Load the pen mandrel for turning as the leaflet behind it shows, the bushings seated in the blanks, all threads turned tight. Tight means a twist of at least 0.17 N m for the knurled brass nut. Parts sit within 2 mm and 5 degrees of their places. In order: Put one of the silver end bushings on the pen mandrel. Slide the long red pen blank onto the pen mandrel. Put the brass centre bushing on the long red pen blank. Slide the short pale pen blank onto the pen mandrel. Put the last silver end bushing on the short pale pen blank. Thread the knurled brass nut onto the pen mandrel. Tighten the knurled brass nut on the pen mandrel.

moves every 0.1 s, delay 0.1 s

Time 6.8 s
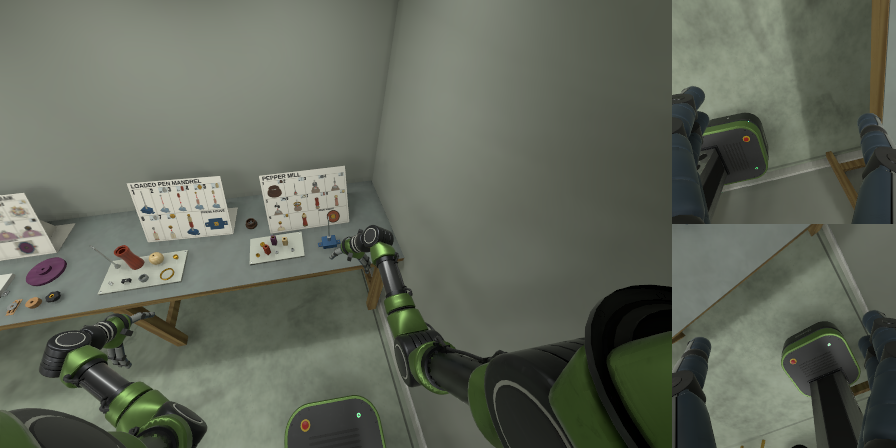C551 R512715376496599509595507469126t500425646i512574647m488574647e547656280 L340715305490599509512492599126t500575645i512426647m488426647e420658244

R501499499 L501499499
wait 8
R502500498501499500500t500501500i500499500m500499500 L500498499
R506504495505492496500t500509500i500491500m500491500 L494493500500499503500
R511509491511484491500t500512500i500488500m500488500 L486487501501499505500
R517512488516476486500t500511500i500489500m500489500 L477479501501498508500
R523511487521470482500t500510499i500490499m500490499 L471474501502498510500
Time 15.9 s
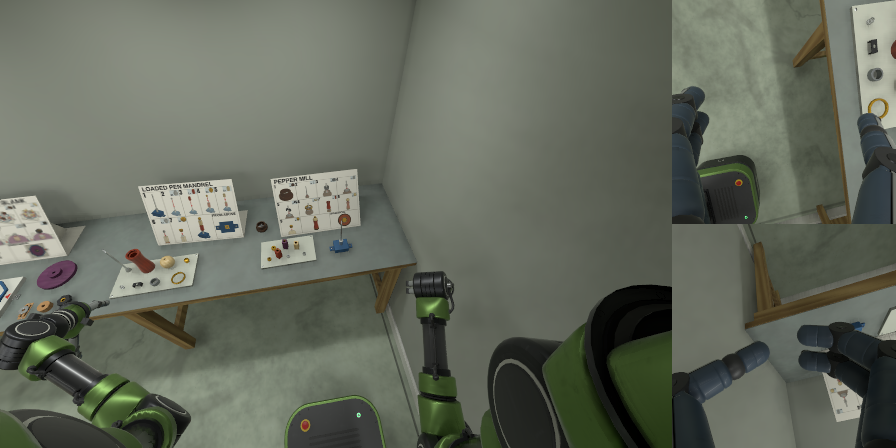C551 R570702344489590541401488498021t500480630i512518631m488518631e547660236 L316695307464593510508492599126t500575645i512426647m488426647e409655249

B533550502
B536554502
B537557502
B539559502
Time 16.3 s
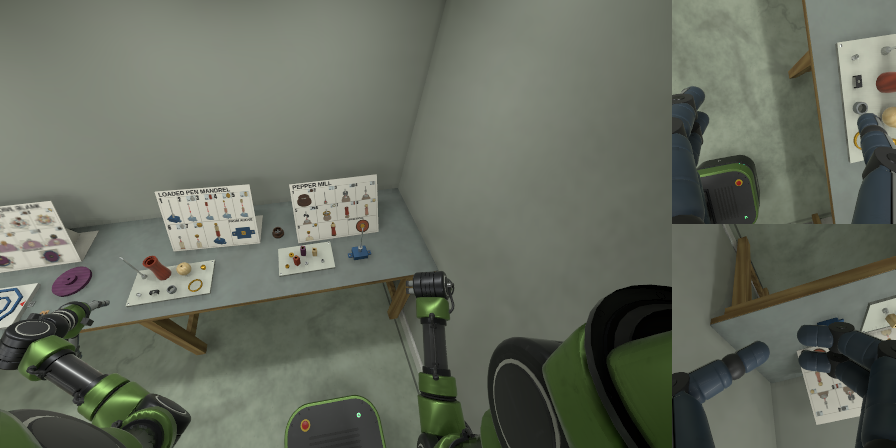C551 R570702344489590541401488498021t500480630i512518631m488518631e546660237 L315695307464593510508492599126t500575645i512426647m488426647e408655250

B540561502
B541562503
B541562503
B541562502
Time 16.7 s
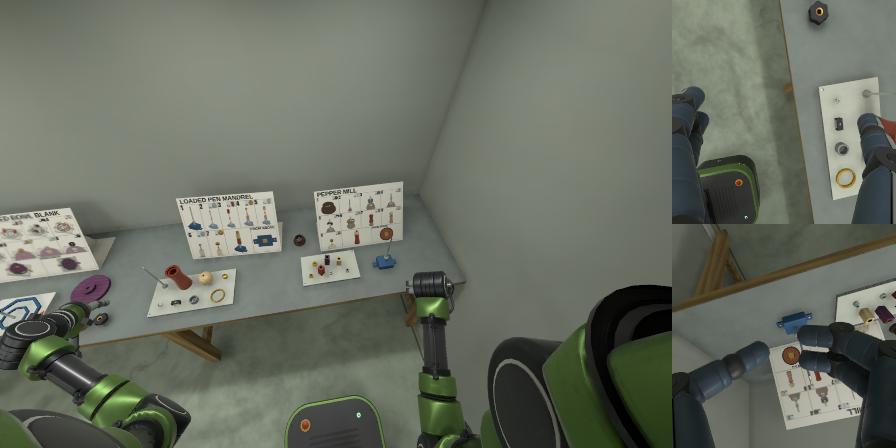C551 R570702343489590541401489498021t500480630i512518631m488518631e547660236 L316695307464593510508492599126t500575645i512426647m488426647e409655249

B540561502
B538559502
B537556502
B535553502
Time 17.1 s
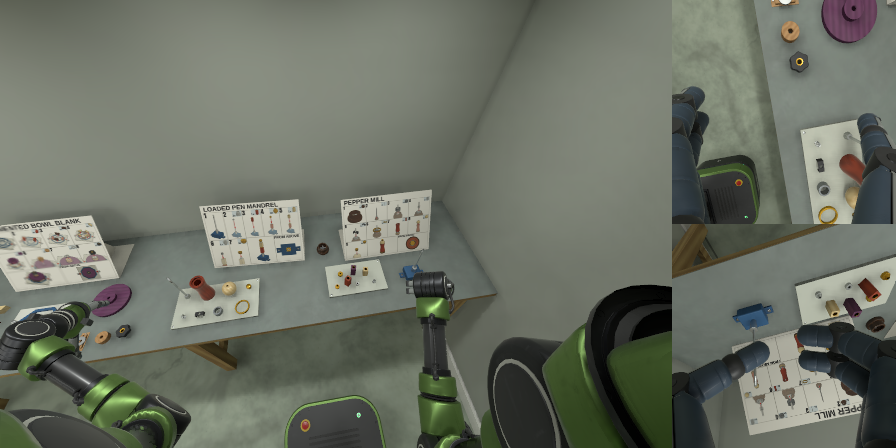C551 R570702343489590541401489498021t500480630i512518631m488518631e548660236 L316695307464593510508492599126t500575645i512426647m488426647e410655249

B533549502
B529545502
B526540502
B523535501
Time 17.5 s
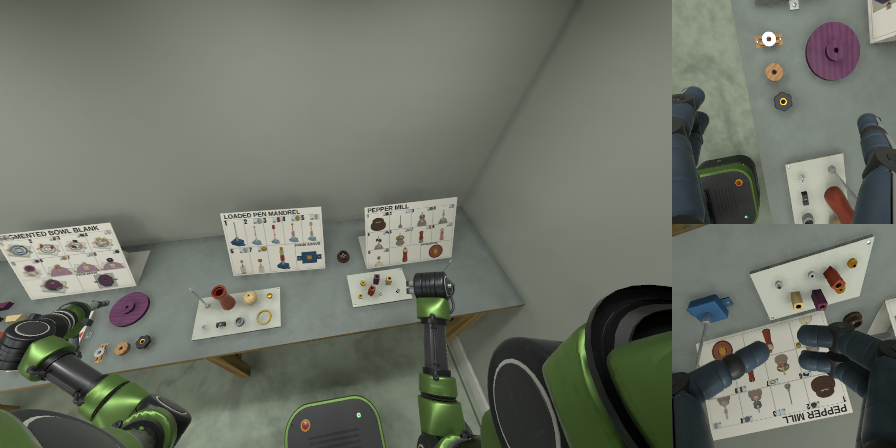C551 R571702343489590541401489498021t500480630i512518631m488518631e549660235 L316695307464593510508492599126t500575645i512426647m488426647e411655248

B520529501
B515523501
B511516501
B507510500
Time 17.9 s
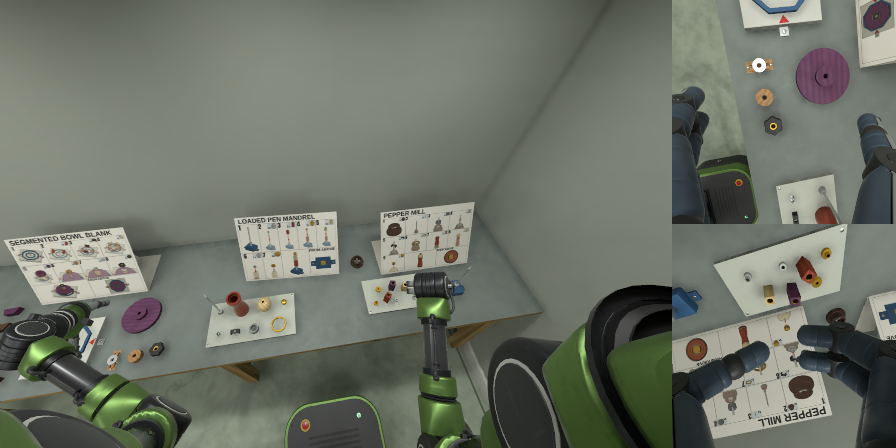C551 R571702343489590541401489498021t500480630i512518631m488518631e551660234 L317695307464593510508492599126t500575645i512426647m488426647e413655247

hold
hold
hold
hold
